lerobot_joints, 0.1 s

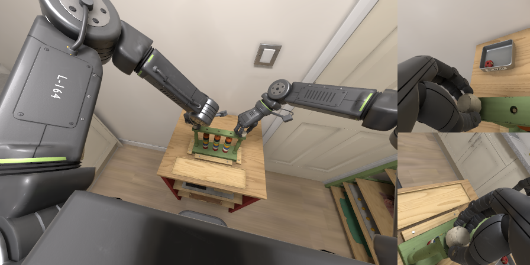R joints 98 34 -118 86 139 -61 -89, 486 -103 1009, 0 -1 -100, -48 87 0, 21, tips 11 22 104, 20 55 106, 5 56 105, -8 34 50, -18 33 45. L joints 118 12 -138 115 70 -68 140, 487 104 1008, 0 0 -100, -81 -59 0, 21, tips 13 -22 104, 20 -56 105, 5 -56 105, -8 -34 51, -18 -33 46. Torso joints 807. Base. Head 12 54. Camera 126 14 1467, 57 12 -81, 21 -98 0
{"right_j1.pos": 98.4, "right_j2.pos": 34.3, "right_j3.pos": -117.8, "right_j4.pos": 85.6, "right_j5.pos": 139.4, "right_j6.pos": -61.4, "right_j7.pos": -88.8, "right_grip.pos": 26, "right_thumb_x.pos": 11.0, "right_thumb_y.pos": 21.6, "right_thumb_z.pos": 104.1, "right_index_x.pos": 20.3, "right_index_y.pos": 55.0, "right_index_z.pos": 105.5, "right_middle_x.pos": 4.9, "right_middle_y.pos": 55.6, "right_middle_z.pos": 104.8, "right_ring_x.pos": -7.9, "right_ring_y.pos": 34.1, "right_ring_z.pos": 49.7, "right_little_x.pos": -17.5, "right_little_y.pos": 33.1, "right_little_z.pos": 45.0, "left_j1.pos": 118.5, "left_j2.pos": 12.5, "left_j3.pos": -138.1, "left_j4.pos": 114.9, "left_j5.pos": 70.5, "left_j6.pos": -68.2, "left_j7.pos": 140.1, "left_grip.pos": 26, "left_thumb_x.pos": 13.4, "left_thumb_y.pos": -22.2, "left_thumb_z.pos": 104.0, "left_index_x.pos": 20.1, "left_index_y.pos": -55.8, "left_index_z.pos": 105.0, "left_middle_x.pos": 4.6, "left_middle_y.pos": -56.2, "left_middle_z.pos": 104.6, "left_ring_x.pos": -8.0, "left_ring_y.pos": -33.6, "left_ring_z.pos": 50.7, "left_little_x.pos": -17.7, "left_little_y.pos": -33.1, "left_little_z.pos": 45.6, "t1.pos": 806.9, "forward.pos": 0.0, "left.pos": 0.0, "turn_left.pos": 0.0, "pan.pos": 12.0, "tilt.pos": 54.1}

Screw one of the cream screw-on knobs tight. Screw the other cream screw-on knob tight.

{"right_j1.pos": 105.2, "right_j2.pos": 41.1, "right_j3.pos": -125.5, "right_j4.pos": 100.3, "right_j5.pos": 131.1, "right_j6.pos": -36.0, "right_j7.pos": -55.9, "right_grip.pos": 7, "right_thumb_x.pos": 15.1, "right_thumb_y.pos": 35.9, "right_thumb_z.pos": 100.6, "right_index_x.pos": 18.3, "right_index_y.pos": 45.9, "right_index_z.pos": 102.5, "right_middle_x.pos": 4.9, "right_middle_y.pos": 49.4, "right_middle_z.pos": 102.7, "right_ring_x.pos": -8.9, "right_ring_y.pos": 34.6, "right_ring_z.pos": 47.7, "right_little_x.pos": -17.5, "right_little_y.pos": 34.1, "right_little_z.pos": 43.1, "left_j1.pos": 115.8, "left_j2.pos": 26.6, "left_j3.pos": -135.9, "left_j4.pos": 122.0, "left_j5.pos": 49.4, "left_j6.pos": -58.6, "left_j7.pos": 115.8, "left_grip.pos": 8, "left_thumb_x.pos": 14.0, "left_thumb_y.pos": -36.0, "left_thumb_z.pos": 100.0, "left_index_x.pos": 19.2, "left_index_y.pos": -49.6, "left_index_z.pos": 103.5, "left_middle_x.pos": 4.7, "left_middle_y.pos": -49.9, "left_middle_z.pos": 102.3, "left_ring_x.pos": -8.0, "left_ring_y.pos": -33.6, "left_ring_z.pos": 49.6, "left_little_x.pos": -17.6, "left_little_y.pos": -33.1, "left_little_z.pos": 43.9, "t1.pos": 806.5, "forward.pos": 0.0, "left.pos": -0.2, "turn_left.pos": 0.0, "pan.pos": 12.0, "tilt.pos": 54.1}
